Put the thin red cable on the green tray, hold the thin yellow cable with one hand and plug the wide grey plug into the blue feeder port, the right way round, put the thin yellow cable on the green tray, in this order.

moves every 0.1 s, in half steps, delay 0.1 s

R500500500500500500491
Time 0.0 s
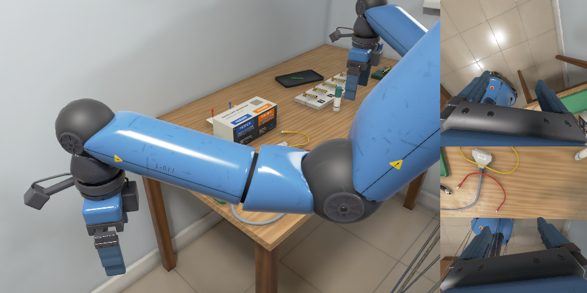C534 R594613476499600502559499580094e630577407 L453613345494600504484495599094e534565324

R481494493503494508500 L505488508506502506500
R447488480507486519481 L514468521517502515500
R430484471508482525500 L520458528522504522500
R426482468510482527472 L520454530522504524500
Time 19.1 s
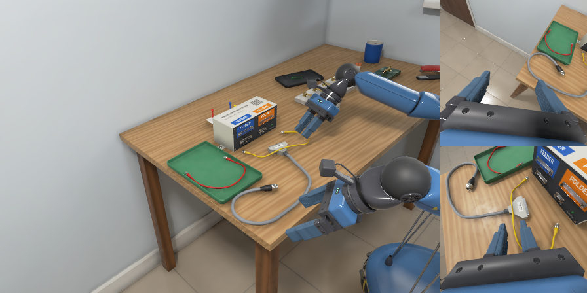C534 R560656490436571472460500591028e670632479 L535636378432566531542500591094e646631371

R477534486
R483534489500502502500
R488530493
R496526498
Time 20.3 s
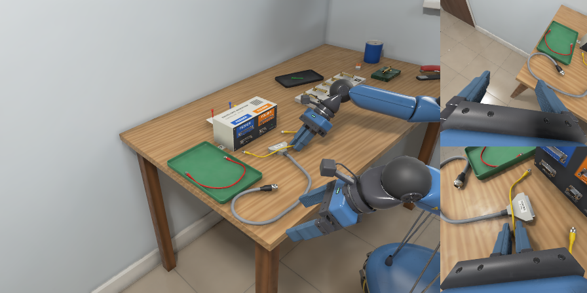C534 R555666487435571473462500592004e669632479 L535636378432566531542500591094e646631371

hold
hold
hold
R500468500 L503504544502508500500
R500432502 L507508589504518502500
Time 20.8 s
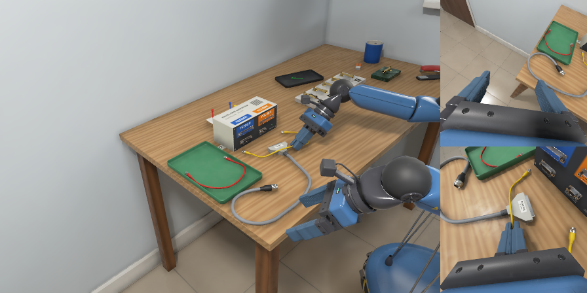C534 R555665487435571473462500592003e669632479 L535636380432566532543500590094e646631371

R499418508 L508508601504520504500
R503416516498500502500 L510508601504520504500
R502414522498500506500 L510510601504520504500
R504414528498498506500 L510510601504520504500
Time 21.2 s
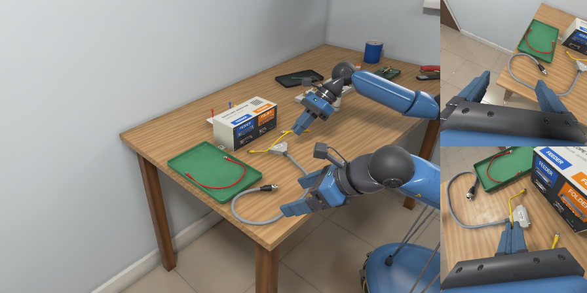C534 R555647490434570473462500593003e665632481 L537638402436564544556499583094e648632373

R504414530498498506500 L510510601506520504500
R504416530498500504500 L510510601506522502500
R504416532498500504500 L510508601504522502500
R505418535498500506500 L508508601504520504500
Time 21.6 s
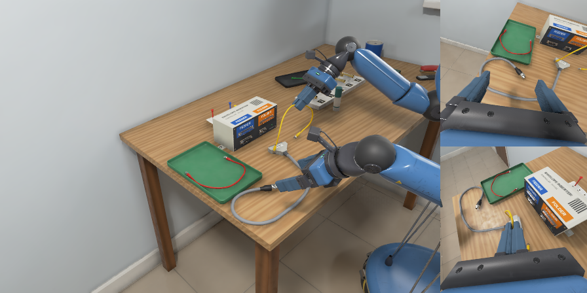C534 R556628496431566471462500592003e657631485 L539640425443561555569499573094e645631375

R509422541498502506500 L511510599506520504500
R513424545498502506500 L511510599506520504500
R514426549498500506500 L511512597504520504500
R516430555498500506500 L511516593504518502500
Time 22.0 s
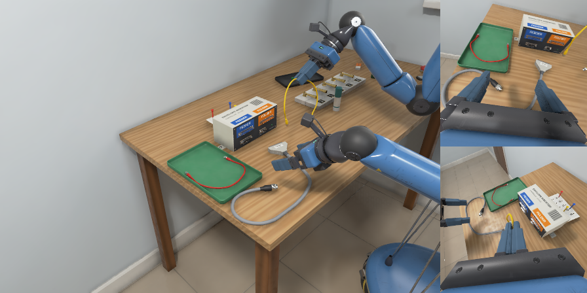C534 R558610506428563471463500593003e648628493 L541643447450557565579499562094e641630379

R518434557498502506500 L507518591504516502500
R518438554498502506500 L507522587504514502500
R512462533 L508528583502510502500
R503488510 L508530579502510502500
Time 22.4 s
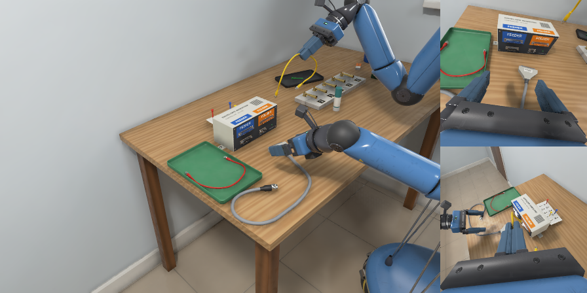C534 R562596518425559470463500593003e643625503 L543648467457555572585499552094e636628386

L508530577502510502500
L507530571502508502500
L505518544
L501506514
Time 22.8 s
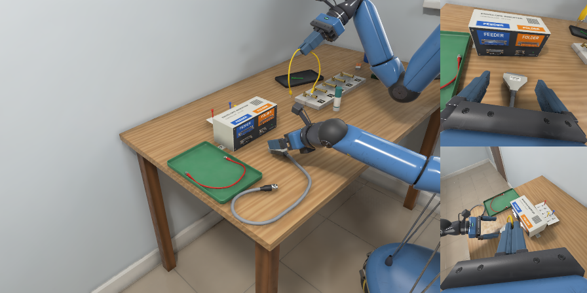C534 R562596518425559470463500593003e643625503 L544654483461553575588500547094e632626392

hold
hold
hold
hold
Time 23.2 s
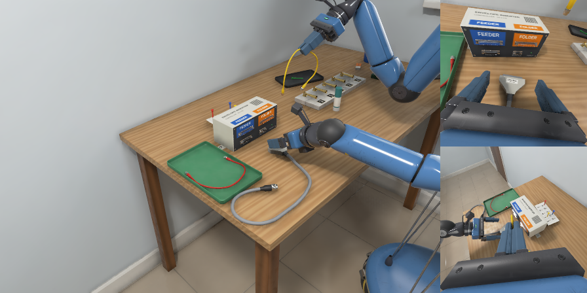C534 R562596518425559470463500593003e643625503 L545655484460553575588500547094e631626392

hold
hold
hold
hold
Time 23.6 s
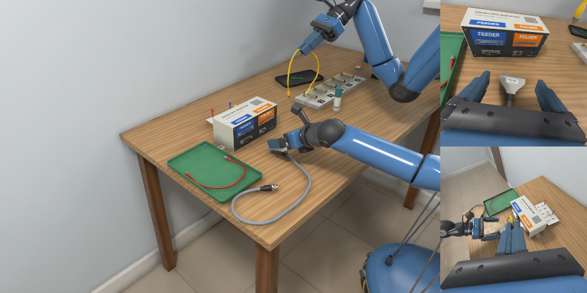C534 R562596518425559470463500593003e643625503 L544655484460553575588500547094e631626392

hold
hold
hold
hold
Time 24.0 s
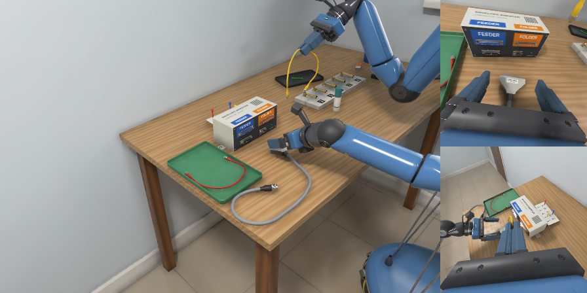C534 R562596518425559470463500593003e643625503 L544655484460553575588500547094e631626392

hold
hold
hold
hold
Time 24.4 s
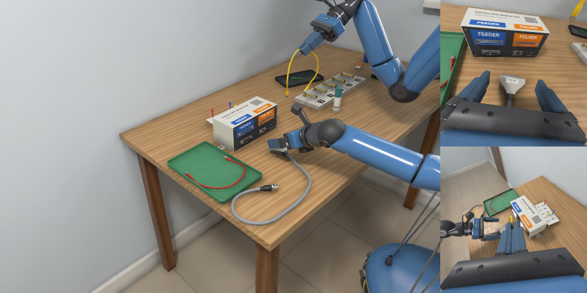C534 R562596518425559470463500593003e643625503 L544655484460553575588500547094e631626392

hold
hold
hold
hold
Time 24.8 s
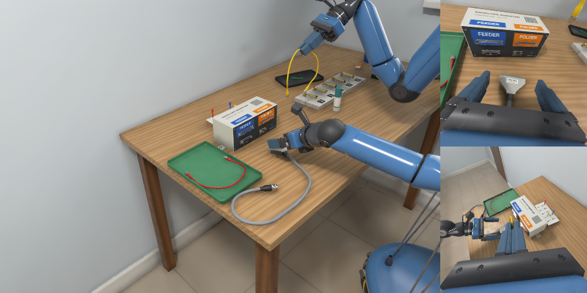C534 R562596518425559470463500593003e643625503 L544655484460553575588500547094e631626392

L500502504500500500492
L491518515
L484532529502500500491
L486534525
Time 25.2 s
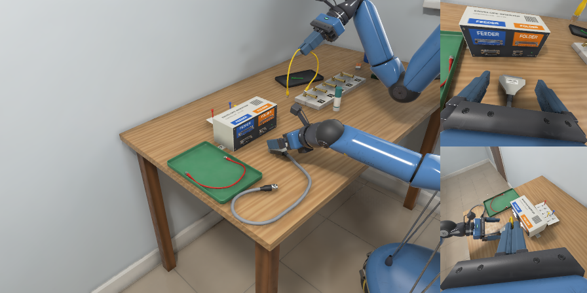C534 R562596518425559470463500593003e643625503 L543658486461553575588500547085e629625394

L493530514
L497526508
L498520504
L498510502
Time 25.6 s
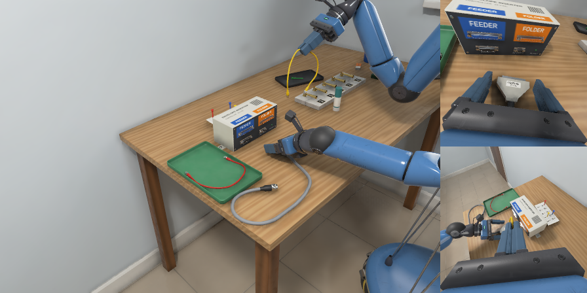C534 R562596518425559470463500593003e643625503 L541664490461553575588499547085e627623396

L500504500
hold
L502500500500500500460
L500498500500500500460
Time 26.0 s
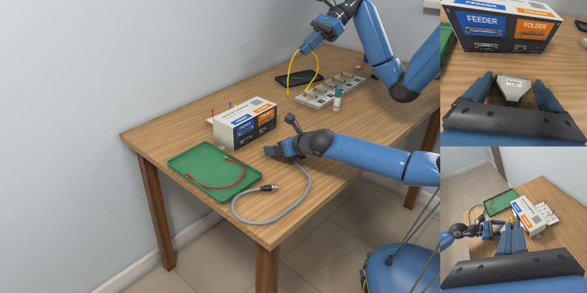C534 R562596518425559470463500593003e643625503 L541665490461553575588500547085e627623396

L500498500500500500460
hold
hold
L500500500500500500460
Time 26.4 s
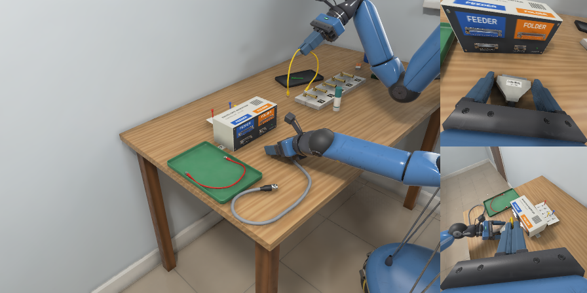C534 R562596518425559470463500593003e643625503 L541665490461553575588500547069e627623396

L500500500500500500490
L500500500500500500490
L500500500500500500490
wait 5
L496470498
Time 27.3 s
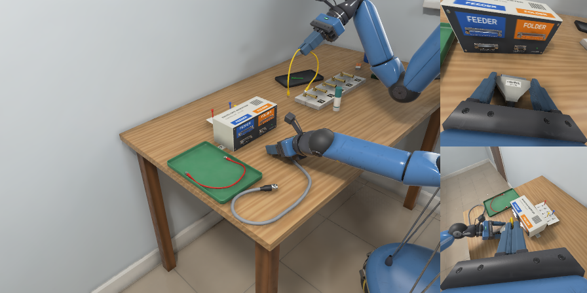C534 R562596518425559470463500593003e643625503 L541665490460553575588500547068e627623396

L488442497500496500500
L462446495500484500500
L438464491500474500500
L430476495500472500500
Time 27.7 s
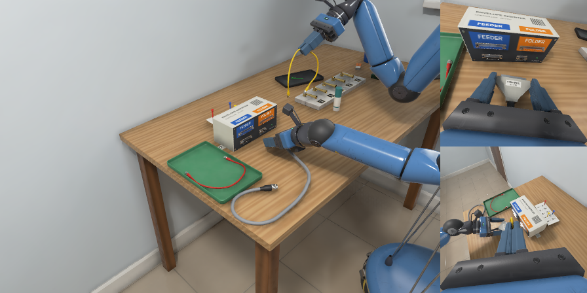C534 R562596518425559470463500593003e643625503 L535656489455552572584499554068e624622398

L434484503500476500500
L449490516498486500500
L464494525498494500500
L483498517
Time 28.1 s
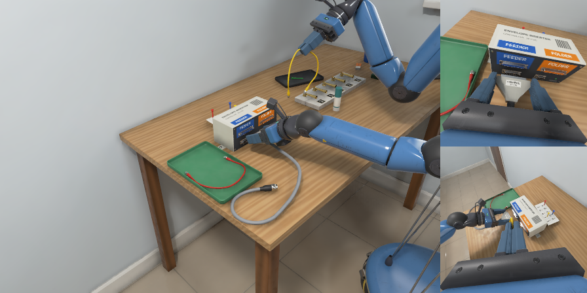C534 R562596518425559470463500593003e643625503 L522653491445553565576499565068e616616404

L496498506
hold
hold
L498500502
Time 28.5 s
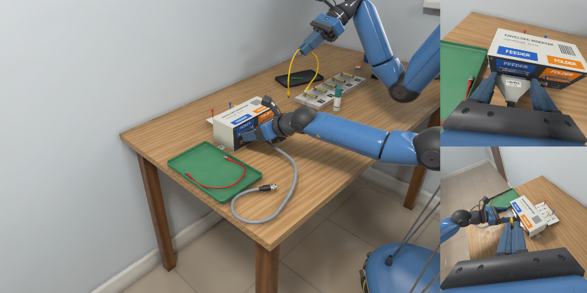C534 R562596518425559470463500593003e643625503 L521653493444553564575499566068e616615405

L494500506
L493498508500498500500
L496500506
L496500504
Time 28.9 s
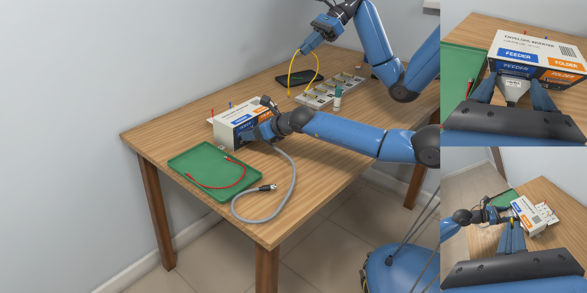C534 R562596518425559470463500593003e643625503 L519653494444553564575499566068e614614407

L496498506
L493498508
L491498509
L487498513
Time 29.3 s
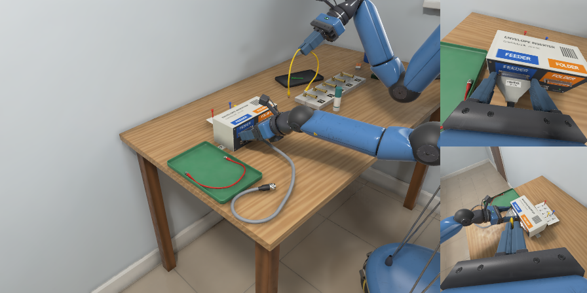C534 R563596518425559470463500593003e643625503 L519653495444553564575499566068e613612408

L483496517500502502500
L480496521
L478494522
L476494524
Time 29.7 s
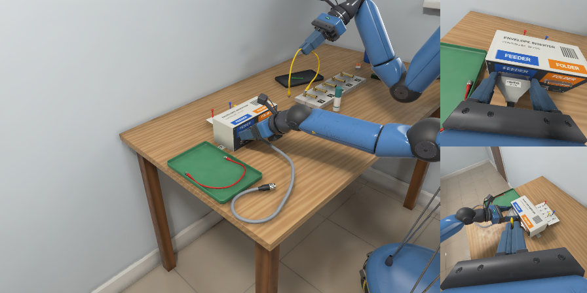C534 R563595517425559470463500593003e643625503 L518653495445555563576500566068e611610409

L476494524
L476494524
L476494524
hold
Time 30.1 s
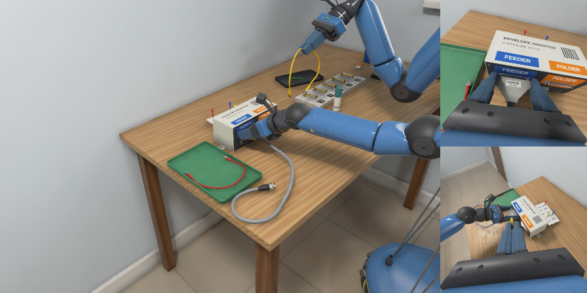C534 R563595517425559470463500593003e643625503 L518653496446556563575500566069e611609410

hold
hold
L487496513504500502500
L496498504502500500513
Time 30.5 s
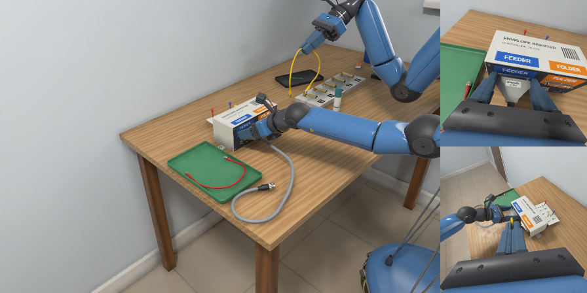C534 R563595517425559471463500593003e643625503 L518653496446556563575500566068e611610410

L500498502
hold
hold
hold
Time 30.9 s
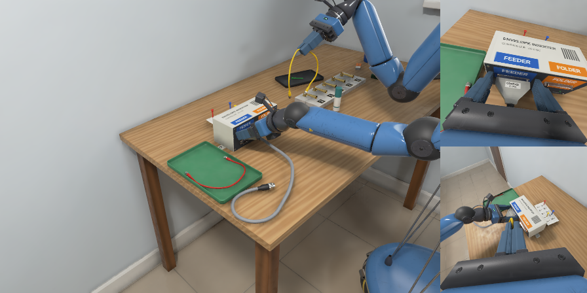C534 R562596519425559470463500593003e643625503 L517652497446556563576499566081e611610409

hold
hold
hold
hold
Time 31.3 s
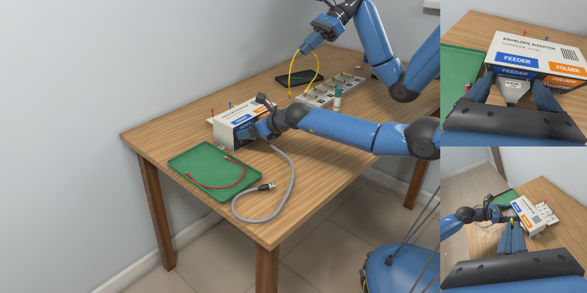C534 R562596518425559470463500593003e643625503 L518653496446555563575499566081e611611409

L513474485
L526450468500500500503
L534446452
R494498496 L534450442
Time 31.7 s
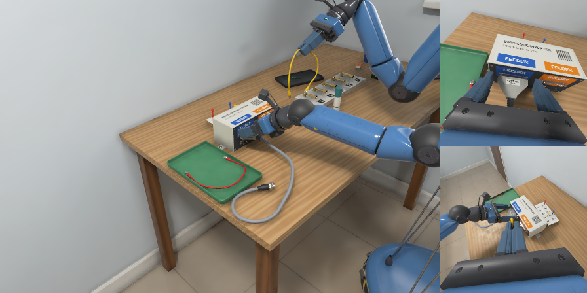C534 R562596518425559470463500593003e643625503 L521646491446555563575499566081e617617403

R466500477 L535456432
R433502457500500498500 L534460422
R420502446 L530466418
R420500446502498498500 L527472414500496498500
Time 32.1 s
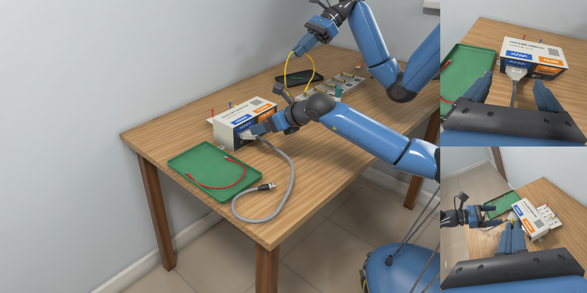C534 R552596512426560470463501593003e636623501 L529636475446555563575499566084e626624393

R422500446502498498500 L521478411500494498500
R422500448 L515486409498492498500
R420500448500500498500 L509496406496488498500
R420500448 L503502402496488496500
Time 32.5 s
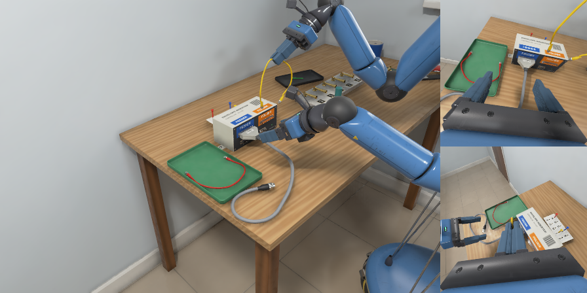C534 R534597500427561470462500593003e626619496 L533632455443557560572499570084e634628384

R420500448502498498500 L500504400498486496500
R420502448502498498500 L500506400498486496500
R422502448 L502506400496486496500
R423504452500500498500 L501506402496486496500
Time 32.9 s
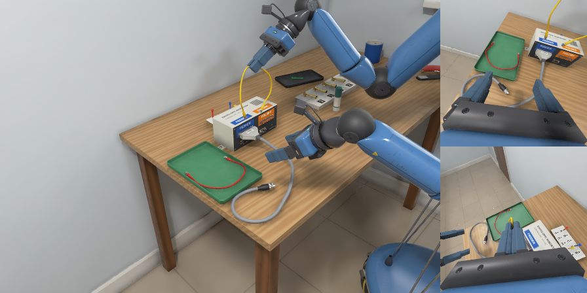C534 R516597488429563469461500592003e615613492 L534633433439559553564498577084e640630378

R423510458502498496500 L501506402496486496500
R424516466502498496500 L502506400496486496500
R426524474502498496500 L500506400496486498500
R427530480502498496500 L500506400496486498500
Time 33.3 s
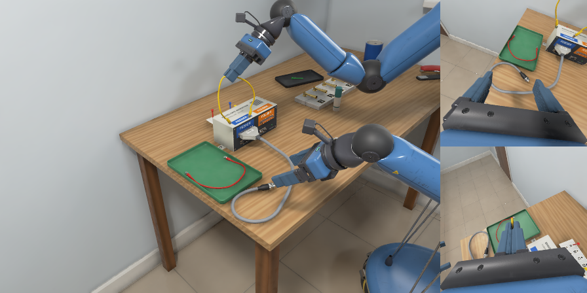C534 R499600479431566469459500591003e604604488 L534635411436562545556498583084e644631374

R433532485502498496500 L501506402496486496500
R441532490502498496500 L501506402496486496500
R448528494502498496500 L501506402494486496500
R456524495 L501504408496486496500
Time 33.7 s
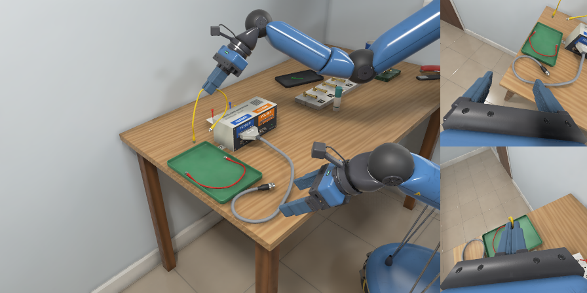C534 R484608476434569469457500590003e596595487 L534636388433565536547499588084e646631371

R464520495502500498500 L500502444498490498500
R472516498 L501500482
R480510498500498498500
R486506499
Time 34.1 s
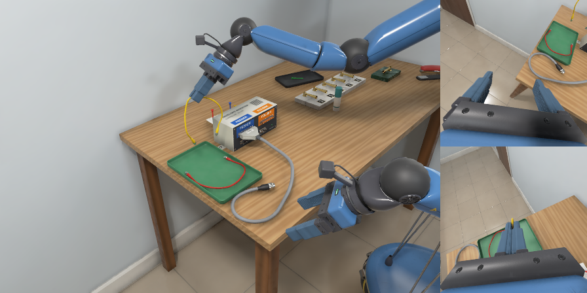C534 R477612475436570469457500590003e592588486 L534637378432567532542499591084e646631371

hold
R500500500
hold
R500500500
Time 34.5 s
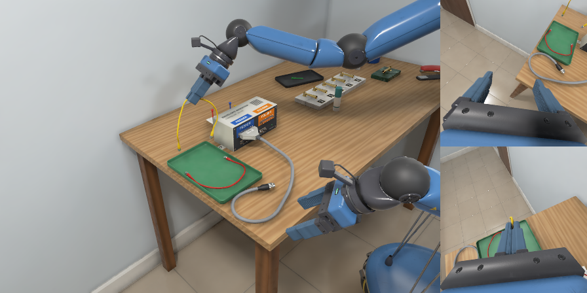C534 R475613475436570469456500590003e591586486 L534636378432567531542499591084e646631371

hold
hold
hold
hold
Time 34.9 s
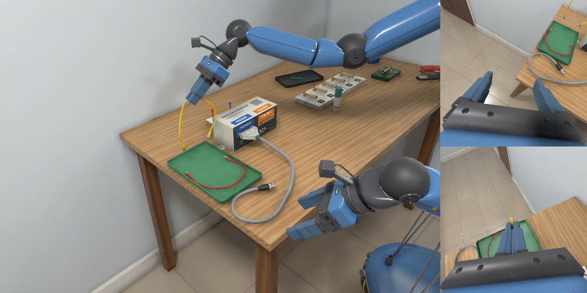C534 R475613475436570469456500590003e591586486 L534636379432567531542499591084e646631371

hold
hold
hold
hold
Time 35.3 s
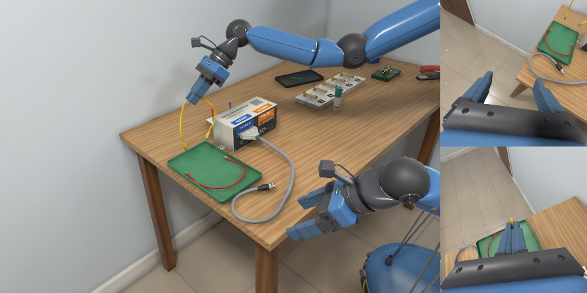C534 R475613475436570469456500590003e591586486 L534636378432567531542499591084e646631371

hold
hold
hold
R498530502
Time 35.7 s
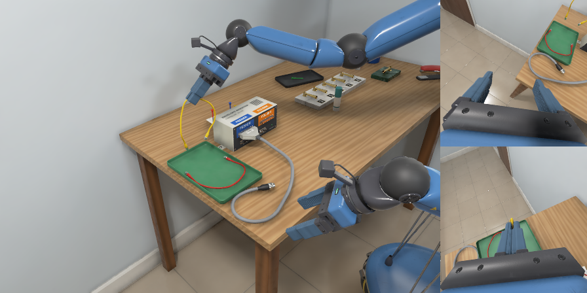C534 R475613475436570469456500590003e591586486 L534636379432567531542499591084e646631371

R498562504
R504572498
R513566487
R526560472500496500500
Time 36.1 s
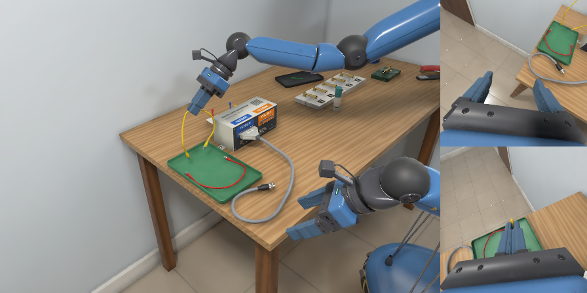C534 R476625475436570469456501590003e593590486 L534636379432567531542499591084e646631371

R537554459502494500500
R544548451500492500500
R548546445500490500500
R548546445500490500500
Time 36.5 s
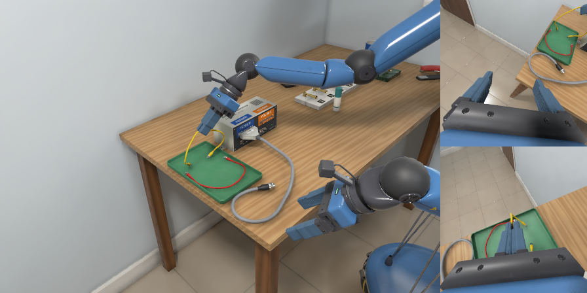C534 R484637465438571466452500588003e601601481 L534636378432567531542499591084e646631371

R548548447500490500500
R544548451500490500500
R540550455500492500500
R533552462498494500500
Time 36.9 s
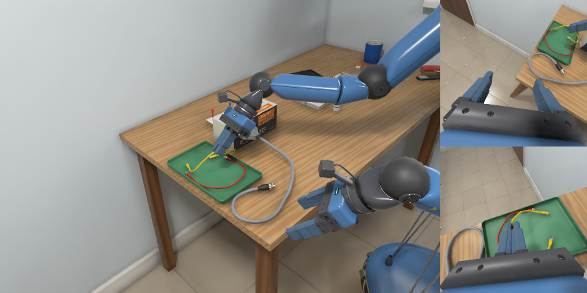C534 R494648454441571462445500584003e610610478 L534636379432567531542499591084e646631371

R528556470498494500500
R522556476500494500500
R520552479500496500521
R513532489
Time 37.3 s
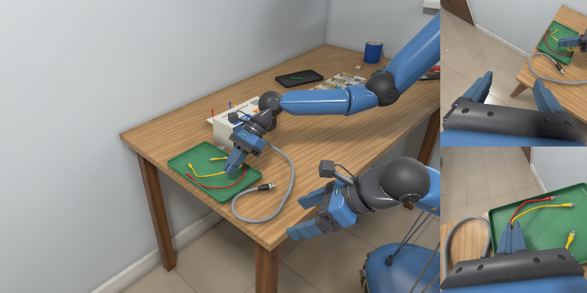C534 R500661447442570459442500581003e614613476 L534636379432567531542499591084e646631371

R504510496
hold
hold
hold
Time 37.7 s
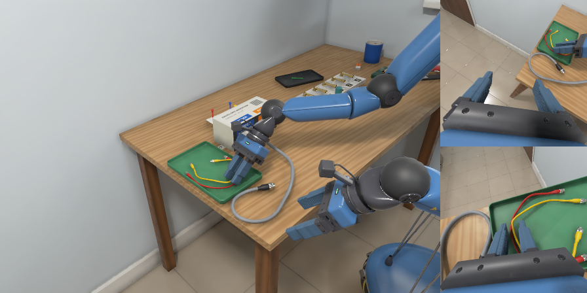C534 R501664446442570458442500581024e614613476 L534636378432567531542499591084e646631371

hold
R510466507
R521432514502500500507
R533424515502502500500
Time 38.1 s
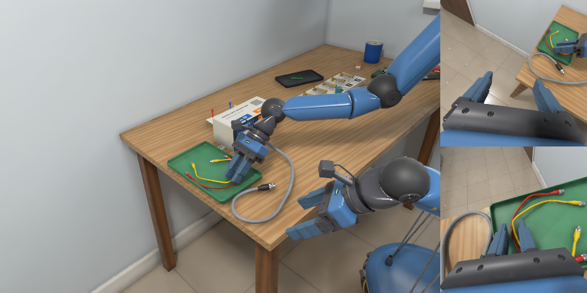C534 R502658447442570458442500581024e617615476 L534637378433567531542499591084e646631371

R539426511500504500515
R550428506498504498500
R558432500500506498509
R562432497500508500500
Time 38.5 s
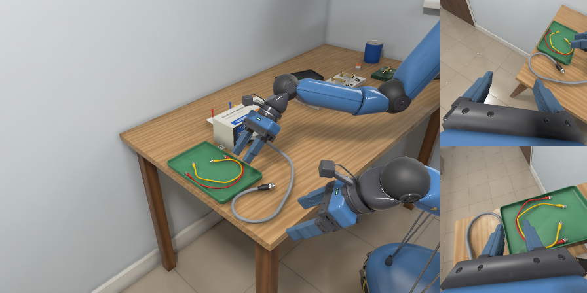C534 R512642449441571460444500583046e625620476 L534636379432567531542499591084e646631371

R564432497500508500508
R564432497500508500500
R560436497500508500500
R536462499
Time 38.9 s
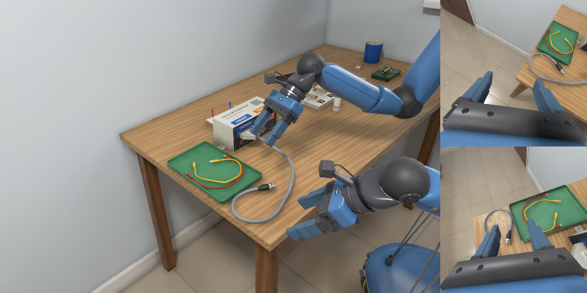C534 R526627448438570464450500586056e633624476 L534636378432567531542499591084e646631371

hold
R500500500498500498500
hold
hold
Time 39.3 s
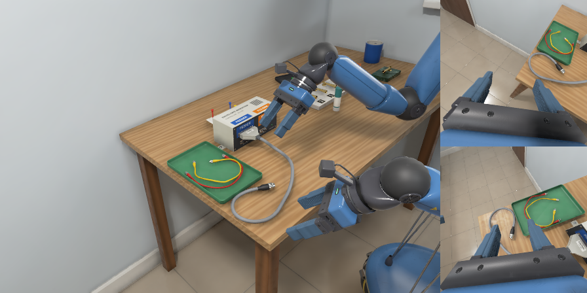C534 R529624448439571465451500587056e633624476 L534636378432567531542499591084e646631371

hold
hold
hold
hold
